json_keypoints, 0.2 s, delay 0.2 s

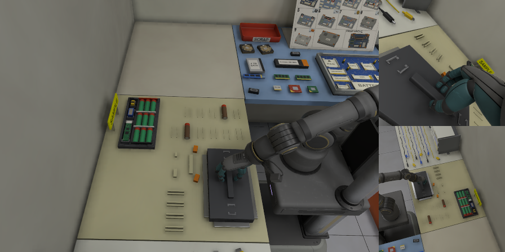R 347 146 845, 0 0 -100, 100 -7 0, 26, tips 13 20 105, 20 60 106, 5 59 105. Base. Camera 494 549 1558, -3 -64 -76, -100 0 4
{"arm": {"points": [347.3, 145.9, 964.8, 324.1, 147.7, 844.8, 370.4, 144.5, 844.7], "thumb": [12.6, 20.2, 104.7], "index": [20.1, 59.9, 105.7], "middle": [5.0, 58.6, 105.5]}, "base": [0.0, 0.0, 0.000]}

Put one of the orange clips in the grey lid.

{"arm": {"points": [384.3, 91.2, 992.6, 362.7, 93.8, 872.6, 406.2, 89.0, 872.7], "thumb": [12.6, 21.2, 104.7], "index": [20.1, 57.9, 105.7], "middle": [5.0, 57.6, 105.5]}, "base": [0.1, 0.0, 0.000]}
